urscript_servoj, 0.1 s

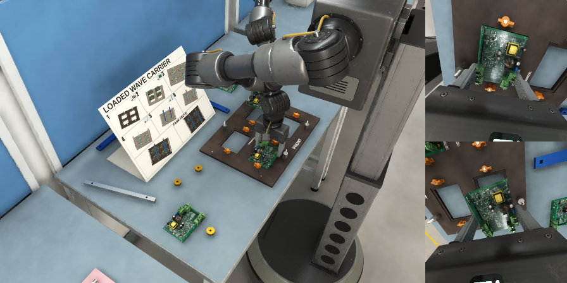R joints 77 7 -119 119 -69 -26 -65, 322 -92 88, 0 0 -100, 100 -9 0, 80. L joints 66 -2 -131 121 -68 -41 118, 215 94 27, 0 0 -100, 99 -11 0, 79. Torso joints 920. Base. Camera -65 1007 1049, 34 -60 -73, -88 -48 -1
servoj([1.3414, 0.1302, -2.0687, 2.0750, -1.2052, -0.4497, -1.1323]) # right
rq_move(70) # right
servoj([1.1457, -0.0380, -2.2876, 2.1151, -1.1855, -0.7170, 2.0598]) # left
rq_move(72) # left
set_torso([0.920])
set_base([0.000, 0.000, 0.0000])

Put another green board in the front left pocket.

rq_move(92) # right
servoj([1.1456, -0.0389, -2.2875, 2.1145, -1.1863, -0.7157, 2.0606]) # left
rq_move(37) # left
set_base([0.000, 0.000, -0.0003])
